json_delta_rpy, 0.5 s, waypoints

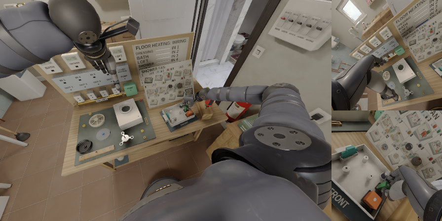R 522 -420 57, -4 0 -100, 97 24 -4, 4, tips 15 33 124, 20 60 126, 7 45 63, -10 43 56, -22 42 51. L 515 -23 459, 0 0 -100, -100 0 0, 96, tips 15 12 123, 21 -106 124, 4 -106 125, -13 -107 122, -28 -104 102. Base. Head -27 53. Camera 118 -35 714, 54 -28 -79, -45 -89 0

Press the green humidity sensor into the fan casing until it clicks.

{"right": {"position": {"x": -1.9, "y": 1.1, "z": 4.9}, "rotation": {"roll": 0.1, "pitch": 0.0, "yaw": 0.2}, "grip": 0.00, "thumb": {"thumb_x": 4.8, "thumb_y": 22.5, "thumb_z": -8.4}, "index": {"index_x": -0.1, "index_y": -22.7, "index_z": -9.8}, "middle": {"middle_x": -0.1, "middle_y": -0.7, "middle_z": 0.7}, "ring": {"ring_x": -0.1, "ring_y": -0.3, "ring_z": 0.0}, "little": {"little_x": 0.7, "little_y": -0.8, "little_z": 0.3}}, "left": {"position": {"x": -1.4, "y": 0.9, "z": 0.8}, "rotation": {"roll": -0.1, "pitch": -0.2, "yaw": 0.0}}}
